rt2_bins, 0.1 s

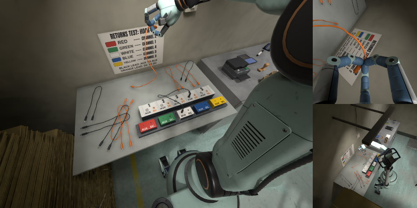R 558 50 1300, 58 55 -60, 65 13 75, 1, tips 0 -13 132, 7 2 132, -4 2 133. Base. Camera 38 189 1503, 51 -17 -85, -31 -95 0

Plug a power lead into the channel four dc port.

0 120 116 115 132 137 125 254 128 128 128 128 128 128 128 128 128 128 128 128
